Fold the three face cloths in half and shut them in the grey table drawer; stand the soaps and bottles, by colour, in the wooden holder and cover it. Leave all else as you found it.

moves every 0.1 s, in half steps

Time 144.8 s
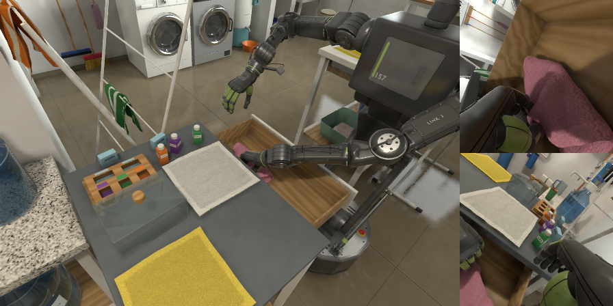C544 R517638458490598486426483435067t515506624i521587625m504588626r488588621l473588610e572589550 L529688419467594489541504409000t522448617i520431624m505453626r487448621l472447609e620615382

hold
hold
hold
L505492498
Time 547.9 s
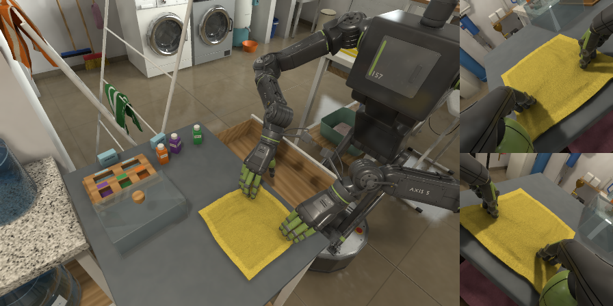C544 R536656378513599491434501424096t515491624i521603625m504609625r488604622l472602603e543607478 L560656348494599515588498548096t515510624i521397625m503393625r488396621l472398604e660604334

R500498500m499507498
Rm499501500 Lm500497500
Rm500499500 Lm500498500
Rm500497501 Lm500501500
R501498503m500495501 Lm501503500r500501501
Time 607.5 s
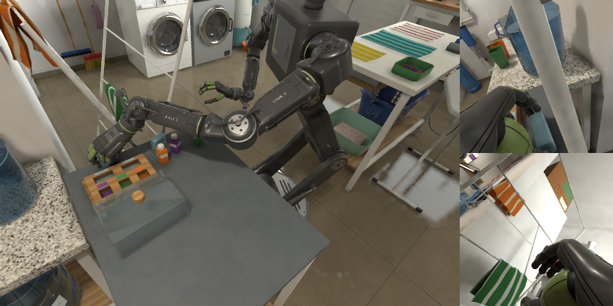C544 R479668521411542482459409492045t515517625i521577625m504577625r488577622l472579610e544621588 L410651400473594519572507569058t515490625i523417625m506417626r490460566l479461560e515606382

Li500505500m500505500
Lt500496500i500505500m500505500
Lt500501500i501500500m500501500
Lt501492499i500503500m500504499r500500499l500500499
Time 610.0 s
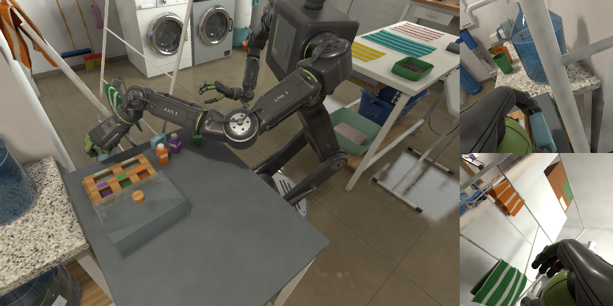C544 R479668521411542482459409492045t515517625i521577625m504577625r488577622l472579610e544621588 L411642398473594519573507568050t515487624i523422625m506422625r490458556l478458551e515603380

L516490468500504500500
L520494458500506500500
L519496455502506501500
L512496455502506501500
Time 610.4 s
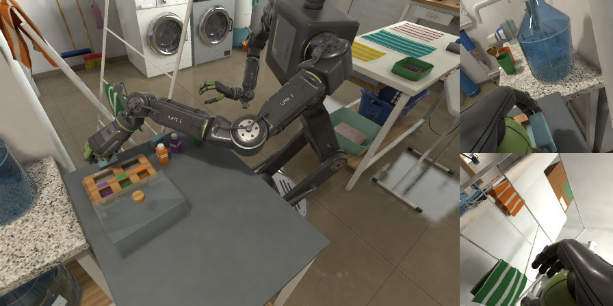C544 R479668521411542482459409492045t515517625i521577625m504577625r488577622l472579610e544621588 L414641389474594521575507565050t515487624i523422625m506422625r490458556l478458551e519602373

L507500459500506500500
L503504462500506500500
L500506462
L499506468500504500500
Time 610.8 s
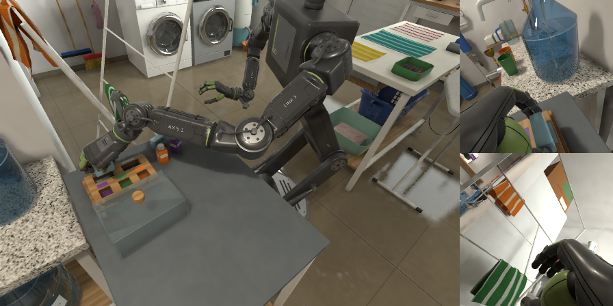C544 R479668521411542482459409492045t515517625i521577625m504577625r488577622l472579610e544621588 L414642382474594521577507563050t515487624i523422625m506422625r490458556l478458551e522602370

L500504478
L500500488
hold
hold
L502498501
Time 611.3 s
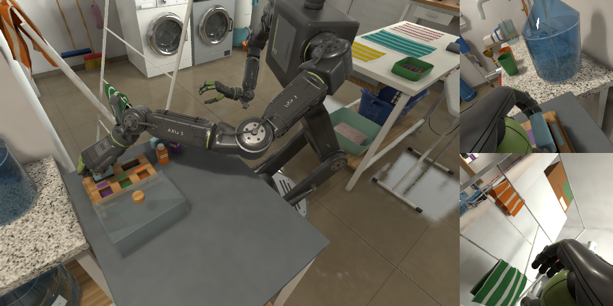C544 R479668521411542482459409492045t515517625i521577625m504577625r488577622l472579610e544621588 L414643379475594522578507562050t515487624i523422625m506422625r490458556l478458551e522602370

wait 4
L503498502
hold
hold
hold
L501500498
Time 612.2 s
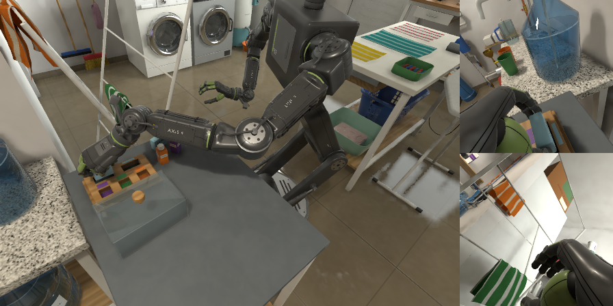C544 R479668521411542482459409492045t515517625i521577625m504577625r488577622l472579610e544621588 L414643379475594522578507562050t515487624i523422625m506422625r490458556l478458551e522602370

L501504498
L502508501
L503508499
L503506499
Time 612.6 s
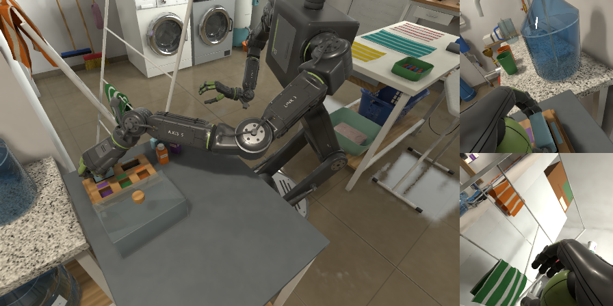C544 R479668521411542482459409492045t515517625i521577625m504577625r488577622l472579610e544621588 L414645379475594522578507562050t515487624i523422625m506422625r490458556l478458551e522603370

L503504499e499496497
L502504501
L503504499
L502506501
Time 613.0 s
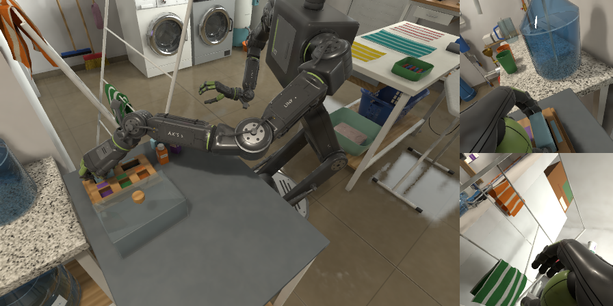C544 R479668521411542482459409492045t515517625i521577625m504577625r488577622l472579610e544621588 L414647379475594522578507562050t515487624i523422625m506422625r490458556l478458551e522603370

L503506499
L503506499
L503506499
L502506501
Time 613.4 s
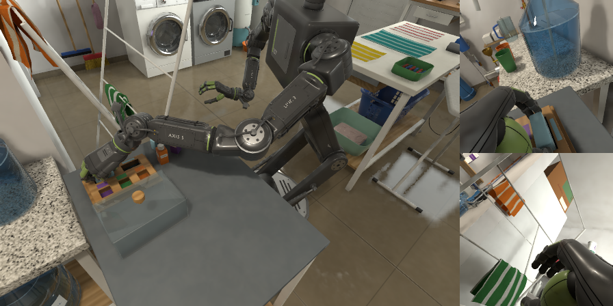C544 R479668521411542482459409492045t515517625i521577625m504577625r488577622l472579610e544621588 L414649379475594522578507562050t515487624i523422625m506422625r490458556l478458551e522603371

L502504501
L503504499
L503506499
L503498499
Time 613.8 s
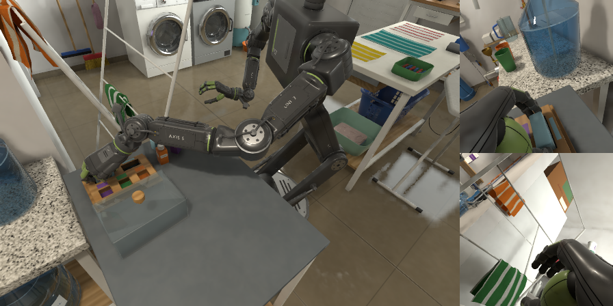C544 R479668521411542482459409492045t515517625i521577625m504577625r488577622l472579610e544621588 L414650379475594522578507562050t515487624i523422625m506422625r490458556l478458551e522604371

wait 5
Lt501480497i499510499m500510498r500499500
Lt500493500i500504500m500504500
Lt500501500i500499500m500499500r500501500
Lt500503500i500497500m500497500r500501500
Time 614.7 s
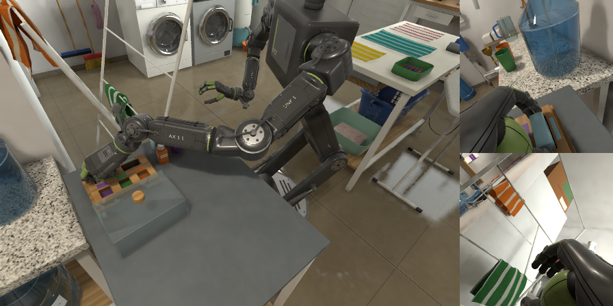C544 R479668521411542482459409492045t515517625i521577625m504577625r488577622l472579610e544621588 L414649379475594522578507562052t515488625i524421625m506421626r490457556l478458551e522604371

Lt500505500i500495500m500495500
Lt500506500i500493500m500493500r500501502l500501501
Lt500504500i500495500r500501506l501502505
Lm500497500r500501505l501503505
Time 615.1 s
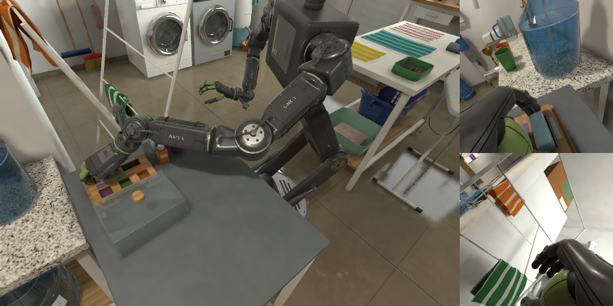C544 R479668521411542482459409492045t515517625i521577625m504577625r488577622l472579610e544621588 L414650379475594522578506562064t515493624i524414625m506414625r490459558l478459552e522604371

Ll501502505
Lt500499500r500500502l500500503
Lr500500502l500500503
hold
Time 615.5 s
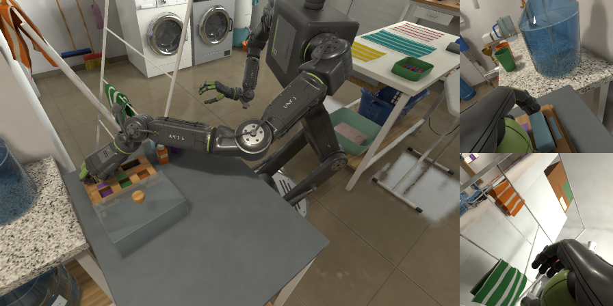C544 R479668521411542482459409492045t515517625i521577625m504577625r488577622l472579610e544621588 L414650379475594522578507562064t514493624i523414625m506414625r490459562l478461557e522604371

Lr500500502
L503488499r500500502l500500501
L503480499r500500502
L501476498r500500502
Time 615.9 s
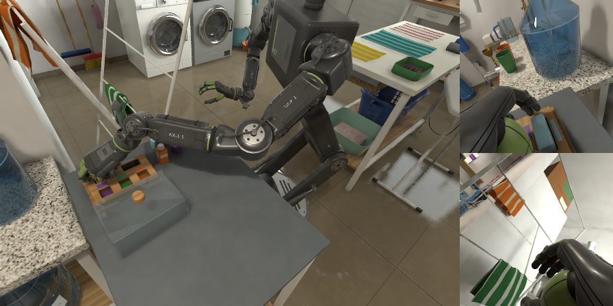C544 R479668521411542482459409492045t515517625i521577625m504577625r488577622l472579610e544621588 L414647379475594522578507562064t515493624i523414625m506414625r490459565l478461559e522603370

L502478501
L502476501
L502476501
L503484499
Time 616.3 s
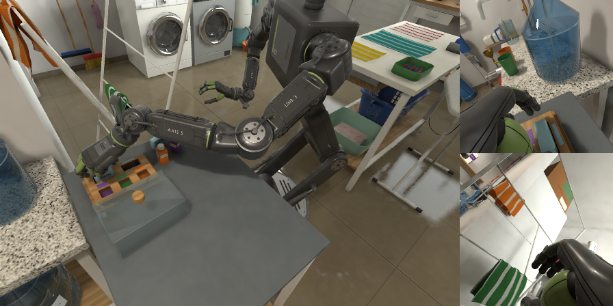C544 R479668521411542482459409492045t515517625i521577625m504577625r488577622l472579610e544621588 L414643379475594522578507562064t515493624i523414625m506414625r490459566l478461559e522601370

hold
hold
hold
L508484505497504498500t500495500i500505500m500505500
L517468511495510497500
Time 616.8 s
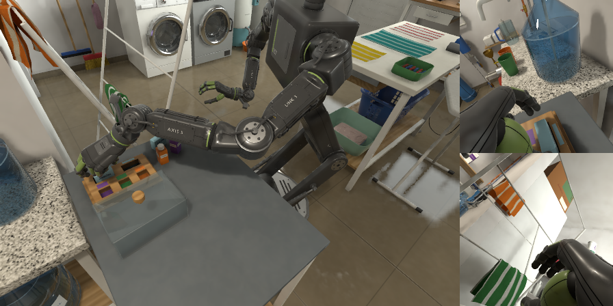C544 R479668521411542482459409492045t515517625i521577625m504577625r488577622l472579610e544621588 L415642380476595521579507561063t515492624i523414625m506414625r490459566l478461559e522601369

L529456518491516496500i500505500m500505500
L536456525488520492500t500496500i500505500m500505500
L542466531488524492500t500496500m500505500
L544480535487528494500t500496500i500503500
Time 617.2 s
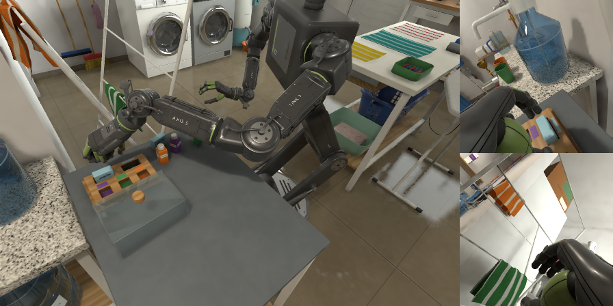C544 R479668521411541482459409492045t515517625i521577625m504577625r488577622l472579610e544621588 L422633385482597517587508548050t515486624i523421625m506421626r490459566l478461559e525598364

L549490539487530494500t501495500i500503500m500503499l501500500
L551492542487530494500t500499500i500501500m500500499e521490478
L554492546489530495500m500499500
L555492547489530495500t500501500
